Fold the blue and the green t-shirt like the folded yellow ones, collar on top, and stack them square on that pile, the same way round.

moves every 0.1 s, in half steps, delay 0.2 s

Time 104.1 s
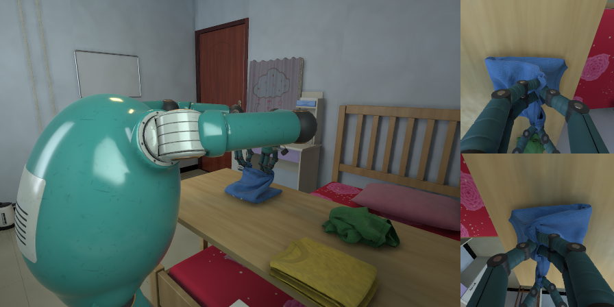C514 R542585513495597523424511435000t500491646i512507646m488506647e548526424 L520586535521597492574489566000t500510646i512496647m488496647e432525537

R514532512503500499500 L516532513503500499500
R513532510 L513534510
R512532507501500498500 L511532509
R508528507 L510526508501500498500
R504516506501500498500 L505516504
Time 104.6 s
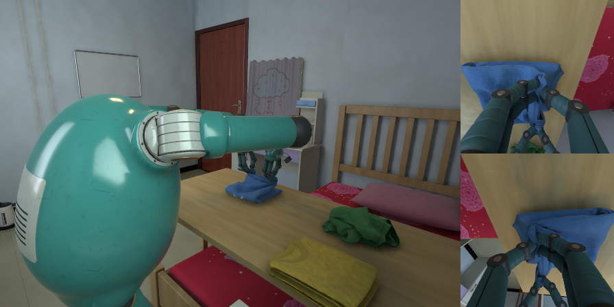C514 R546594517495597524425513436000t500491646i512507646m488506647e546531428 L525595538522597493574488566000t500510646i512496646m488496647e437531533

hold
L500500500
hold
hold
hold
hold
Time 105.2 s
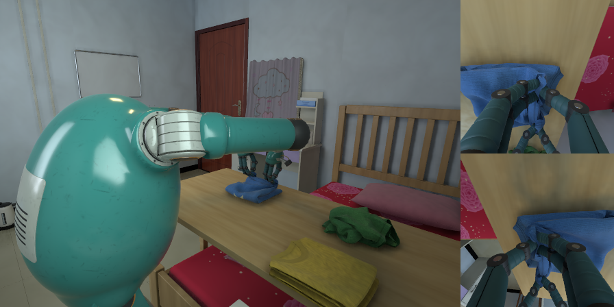C514 R547597518497597525425514436000t500491646i512507646m488506647e545533429 L526598539523597493574487566000t500510646i512496646m488496647e438533532

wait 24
R502506501 L502506501
R504512502 L503510503
R504516502 L503514503
R506516502 L505514504
R505516504 L505516504
R505516504 L505518504501500498500
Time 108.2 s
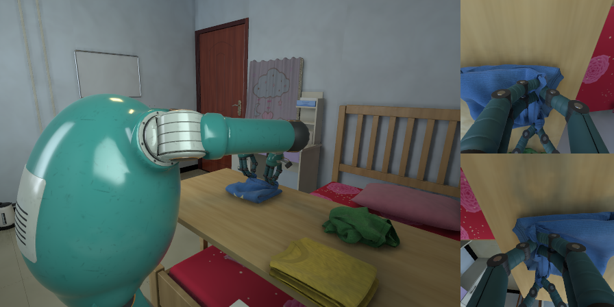C514 R548599518496597524425513436000t500491646i512507646m488506647e545534430 L526600540523597493574487566000t500510646i512496646m488496647e439534531

R506518502500502500500 L504518506
R506518502 L502518505
R503516503 L503514503
R504512502 L503510503
R504506502 L504506502
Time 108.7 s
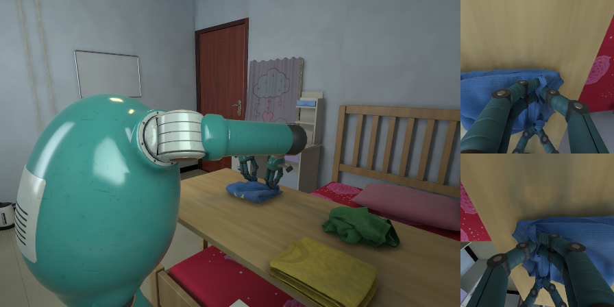C514 R549604519496597524424513436000t500491646i512507646m488506647e544537431 L528605541524597493574487566000t500510646i512496646m488496647e441537530

R502502501 L502504501500498500500
hold
hold
L500500500
Rm500485493 Lm500507497
Rt500511494i500495497m500492495 L502498501t500496498i500500499m500501498
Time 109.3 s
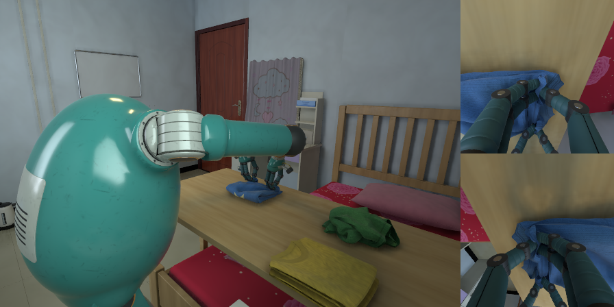C514 R550605519497597524424513436000t500491646i512507646m488506647e543538432 L528606541524597493573486567000t500510646i512496646m488496647e442538529

R502500501t500497498i500506500m500505498 Lt500506499i500490500m500490499
R503498503t500487500i500514501m500515500 L502498501t500512500i500483500m500483500
Rt500485500i500515501m500516500 L503498503t500513500i500483500m500482500
R501498503t500486501i500514501m500514501 Li500489500
Rt500494500i500506500m500506500 Lt500504500m500494500
R501498503t500499500i500502500 L502498501t500501500
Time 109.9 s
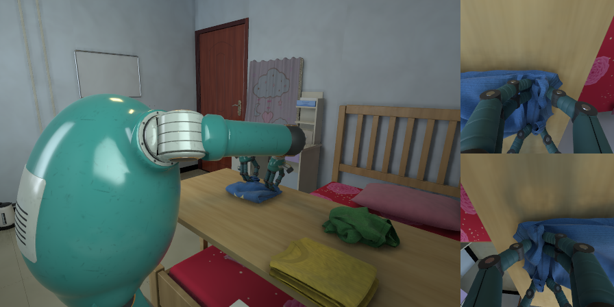C514 R550605520497597524424513436022t500480645i512519646m488519647e543538432 L529606542524597493573486567023t500521645i512481646m488481647e442538528

R503498503 L503498503
hold
L502500501
R500500500
hold
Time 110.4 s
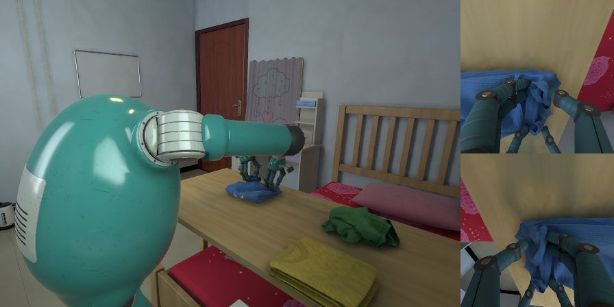C514 R551604520497597524424513436029t500477646i512522646m488522647e543538433 L529605542524597493573486567028t500523645i512478646m488478646e443538527

hold
R508500507504500495500 L508498507504500495500
R515498515508500490500 L516498513508500490500e499492502
R520498519509500489500 L518498518511500489500
R522498520510500487500 L520498519511498489500
R526498521512502487500 L523500522510498487500
